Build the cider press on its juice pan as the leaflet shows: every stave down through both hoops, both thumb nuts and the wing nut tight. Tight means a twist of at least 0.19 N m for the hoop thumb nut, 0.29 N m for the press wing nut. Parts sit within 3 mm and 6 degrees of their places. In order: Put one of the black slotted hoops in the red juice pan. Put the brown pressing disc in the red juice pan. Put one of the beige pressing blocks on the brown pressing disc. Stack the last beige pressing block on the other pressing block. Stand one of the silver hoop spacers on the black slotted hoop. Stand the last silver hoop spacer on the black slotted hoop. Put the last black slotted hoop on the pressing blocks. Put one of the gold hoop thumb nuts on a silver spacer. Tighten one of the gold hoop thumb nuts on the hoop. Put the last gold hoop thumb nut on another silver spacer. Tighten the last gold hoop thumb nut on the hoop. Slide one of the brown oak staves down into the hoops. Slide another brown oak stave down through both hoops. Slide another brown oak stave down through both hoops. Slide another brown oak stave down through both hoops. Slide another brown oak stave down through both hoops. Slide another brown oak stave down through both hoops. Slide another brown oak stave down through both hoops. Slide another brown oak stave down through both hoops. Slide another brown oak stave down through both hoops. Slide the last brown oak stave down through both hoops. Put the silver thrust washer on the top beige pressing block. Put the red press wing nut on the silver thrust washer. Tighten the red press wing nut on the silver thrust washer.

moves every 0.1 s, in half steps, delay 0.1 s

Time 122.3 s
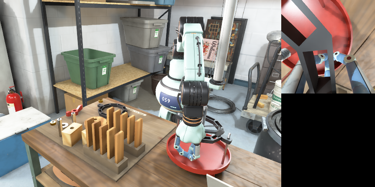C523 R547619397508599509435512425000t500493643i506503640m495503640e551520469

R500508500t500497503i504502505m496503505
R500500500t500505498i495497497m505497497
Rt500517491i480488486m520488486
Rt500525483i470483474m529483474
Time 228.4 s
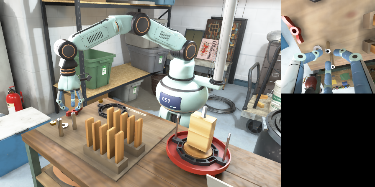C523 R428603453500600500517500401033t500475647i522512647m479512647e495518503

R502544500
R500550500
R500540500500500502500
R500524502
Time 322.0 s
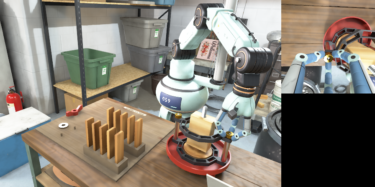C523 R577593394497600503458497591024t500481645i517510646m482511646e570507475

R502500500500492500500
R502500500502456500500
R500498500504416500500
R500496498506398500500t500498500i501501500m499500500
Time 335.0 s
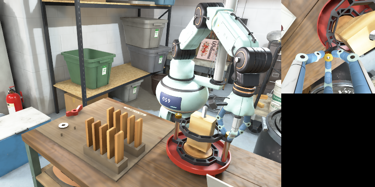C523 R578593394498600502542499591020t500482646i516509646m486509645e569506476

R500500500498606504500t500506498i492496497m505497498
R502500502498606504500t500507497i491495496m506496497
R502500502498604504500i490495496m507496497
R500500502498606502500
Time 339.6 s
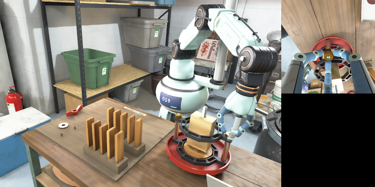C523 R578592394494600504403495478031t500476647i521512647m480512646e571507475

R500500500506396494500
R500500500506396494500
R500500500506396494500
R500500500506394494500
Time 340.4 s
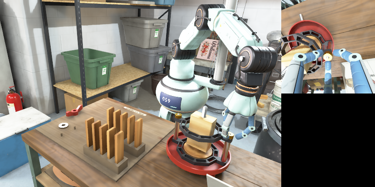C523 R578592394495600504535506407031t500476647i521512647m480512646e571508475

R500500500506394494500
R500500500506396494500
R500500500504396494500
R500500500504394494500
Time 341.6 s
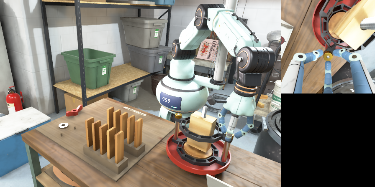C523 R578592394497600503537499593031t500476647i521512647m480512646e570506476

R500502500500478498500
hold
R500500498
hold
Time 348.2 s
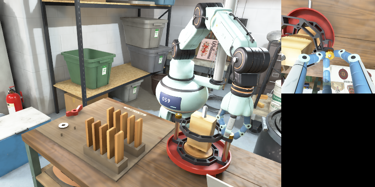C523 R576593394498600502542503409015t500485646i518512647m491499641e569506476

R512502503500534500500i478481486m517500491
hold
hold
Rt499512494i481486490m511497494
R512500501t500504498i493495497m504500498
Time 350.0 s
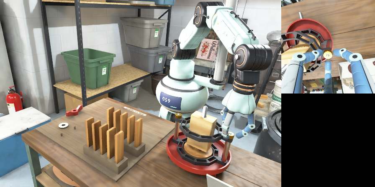C523 R578590394498600502520502402034t500475646i522513647m479512647e569505476

R500492500
hold
R500498500
hold
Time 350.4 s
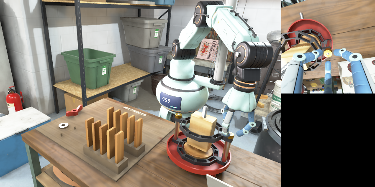C523 R578589394498600502520502402034t500475646i522513647m479512647e569505476

hold
R502498502498500500500
R504498504498494500500
R502498504498458498500
R500500502500426498500
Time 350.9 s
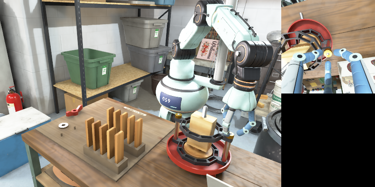C523 R578589395498600501526501403034t500475646i522513647m479512647e569503478

R500500500502444498500
hold
R500500500500496500500
hold
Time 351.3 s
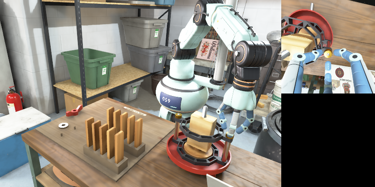C523 R578589395499600501555501417034t500475646i522513647m479512647e569503477

hold
R500514500
R500528500
R500522500
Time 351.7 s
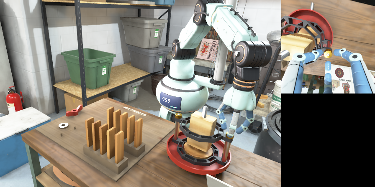C523 R578590395499600500556501417034t500475646i522513647m479512647e569504477

hold
hold
hold
Rt500511500i489494500m510494500
R500502500
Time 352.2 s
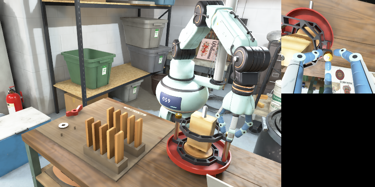C523 R578593395499600501556501417033t500475646i522512647m479512647e569504477

Rt500502500i497498499m503498499
Rt500506496i491495494m509495494
Rt500513493i483490489m517490489
Rt500517491i478487486m522488486
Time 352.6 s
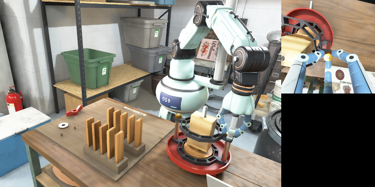C523 R578593395499600501556501417020t500482646i515509646m485509646e569504477

Ri479488487m521488487
hold
Ri480489487
hold
hold
R498498498
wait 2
R500498498498508500500
R500498498498546502500
R500500500498578502500
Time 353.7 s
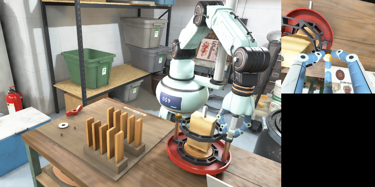C523 R578593395499600500550501413018t500483645i515507646m486509646e569504477

R500500500500558502500i478492487m518486487
R500500500
Ri476495487m516484488
hold
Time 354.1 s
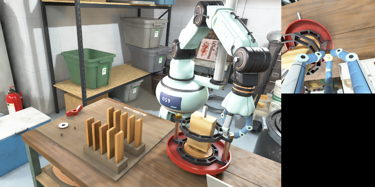C523 R578593395498600501519501402018t500483645i517505646m488510645e569505477

R500500500498508500500
R500500500498546502500
R500500500498578502500i475496487m516483488
R500500500498558502500
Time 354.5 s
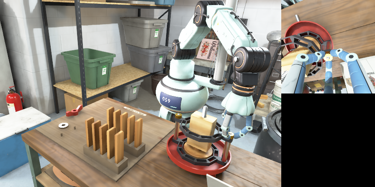C523 R578593395498600500496500400018t500483645i516505646m487510645e570504477

Ri475498487m515481487
R500500500500504500500
Ri474499487m514479487
R500500500500506500500
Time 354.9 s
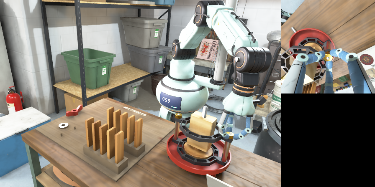C523 R578593395497600500479499402018t500483645i517504645m488511645e570504477

R500500500500530500500i473500487m513478487
R500500500500552502500
R500500500500540502500t501515492i473501487m513476487
Rt501516492i477495488m512477487
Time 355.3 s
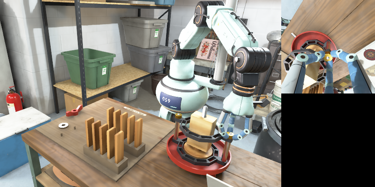C523 R578593395497600501460499408017t500483645i513509646m488511645e570505476

hold
Ri480493488m512477487
R500500502500506500500
R500500502498530500500
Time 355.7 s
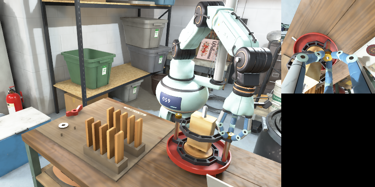C523 R578593394497600501454499411017t500482646i512510645m488510645e570505476

R500500502498552502500t501516492i481493489m512476487
R500500502500540502500
R500500502500516500500
hold
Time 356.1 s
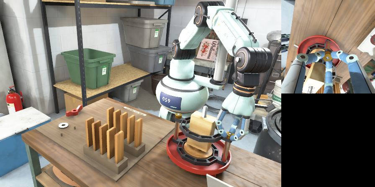C523 R578593394496600501434498425017t500482646i513509645m488510645e570505476

hold
R502500502500530500500
R502500502498554502500
R502500500498542502500
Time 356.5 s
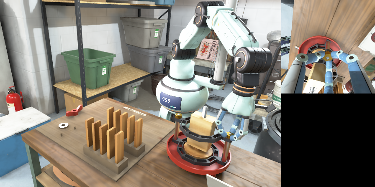C523 R578593395497600501427499431017t500482646i513509645m488510645e570505476

Rt501517491m510475487
R502500500
hold
R502498500500508500500
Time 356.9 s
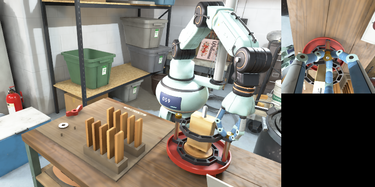C523 R578593395497600501417498445017t500481646i514508645m489511645e570505476

R502498500500532500500
R502500500498552502500
R502500500498540502500t501518491i481494490
hold
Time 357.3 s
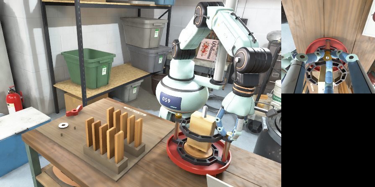C523 R578593395497600501407497463018t500481646i514507645m489511645e570505476

hold
R504496500500490500500t501514494i485495493m510483491
R504496500500480500500t500505498i495499498m503494498
R502496500500486500500t500499500i501500500m499500500
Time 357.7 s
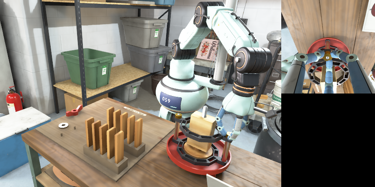C523 R578593395497600501407497463018t500481646i514508646m489511645e570505476

R502496500t500496500i503501500m497501500
Ri503501500
hold
Rt500505501i497498501m497497501
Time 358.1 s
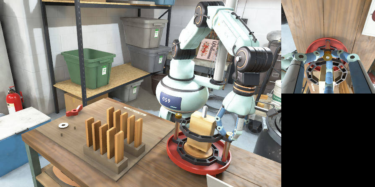C523 R578593395496600501409497460024t500478646i516510646m486512646e570505476

Rt500510501i497498501
R500500502498500498500t500506500i496498500
Rt500504498i494497497m506496497
Rt500512493i482489489m519490490
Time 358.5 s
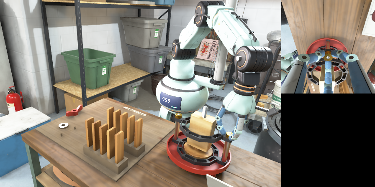C523 R578592395497600500408498460022t500482648i516510647m482510647e570504477

Rt500517490i476486484m523487486
R500500502i477486485m521488487
hold
Rm520489488
R500500500500506500500t500518490i476485483m522488486
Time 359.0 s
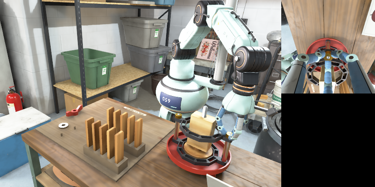C523 R578593395497600500408498460018t500483646i514509646m485508646e570504477

R500500500500538500500i475485483m523488486
R500502500500566502500t500519490i475485482m523488485
R500502500500550502500t500519489i473486481m522487485
Rt500522487i468487478m522483483
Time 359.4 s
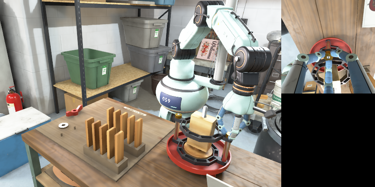C523 R578593395497600501401497485018t500483646i517506646m488510645e570505477

R500502498500504500500t500523486i466487476m523480481
hold
Ri466488476m523479481
R500500500500504500500t501520489i469490480m519481485
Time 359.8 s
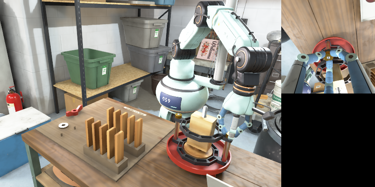C523 R578593395497600501400497494017t500484645i516505646m488511645e570505477

R498500500498524500500t501516492i474493485m514483489
R498500500498540502500t501518490i471492482m517481486
R500500502500530502500t501520489i468491480m520479484
Rt501523487i466492478m522476481
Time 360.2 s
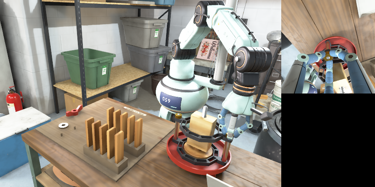C523 R578593395497600500400497509017t500484645i516503645m488512645e570504477

R500500502t501522487m521475481
Rt501522487i465494478
R500500502500504500500t501522487m520474481
R500500502500524500500t501522487i465495478
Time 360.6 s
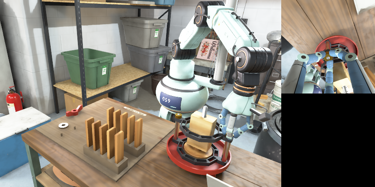C523 R578593395497600501401497515016t500484645i516503645m489512645e570505477

R500500502500542500500t501522487m520473481
R500500502500532500500t501522487i464497478m519472481
Rt501522487i464499478m518470480
Rt502522487i463500478m517468480
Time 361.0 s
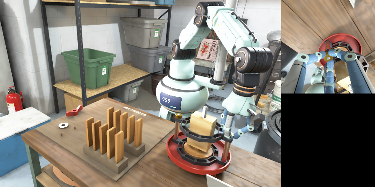C523 R578593395497600501406497534016t500484645i516501645m490514645e570505476

Rt502522487i463501478m516468480
R500500504500506502500t502522487m516467480
R500500504500528502500t502522487i462502477m516466479
R500500504500548502500t502522487i462503477m516465479
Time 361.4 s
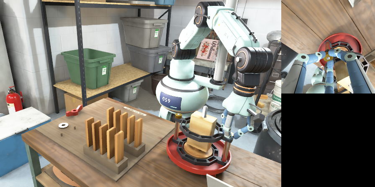C523 R578593394497600501409496541016t500484645i516501645m490514645e570505476

R500500504500538500500t502522487i462504477m515464478
R500500504500516500500t502523486i462506478
R502498508500506500500t502522487i465507480
Rt502522487
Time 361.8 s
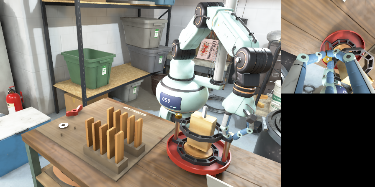C523 R578593394497600501417497556015t500485645i512498644m489515645e570506476

R504500508500506500500t502522487
R504500508500528500500t502522487i466508481
R504498508500548502500t502522487
R504498508500536502500t502522487
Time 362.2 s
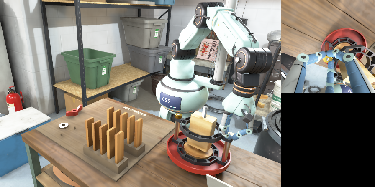C523 R577593394497600502426497567015t500485645i512497643m490516645e570506476

R506498508500514500500t503522487m515462478
Rt503522487
Rt503522487
R506498508500506500500t503522487
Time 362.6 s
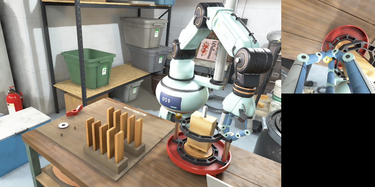C523 R577593394497600502433496574015t500485645i512496643m491516644e570506476

R506498508500526500500t503522487
R506498508500542500500t503522487
R506498508500530500500t503522487
R506498508500512500500t503522487
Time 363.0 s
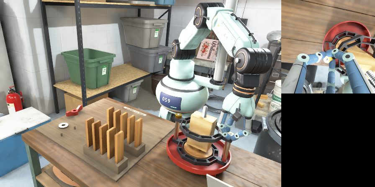C523 R577593394497600502448497585015t500486644i512495643m494518644e570506476

Rt503522487
Rt503522487
R506496508500500500500t502517490i473504485m515470482
R506494508502486500500t501506497i493500497m506492496
R506490508502474500500t500499500i501501500m499501500
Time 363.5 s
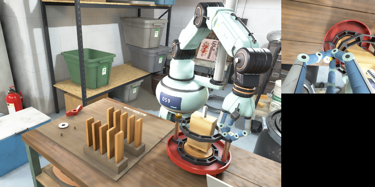C523 R578593394497600502448497586015t500485645i512494643m494518644e570506476

R504490506500480500500t500497500i502503500m497502500
Rt500496500i503504500m495502500
R502496504t500494500i508509501m491501501
Rt500493501i506516502m490495502
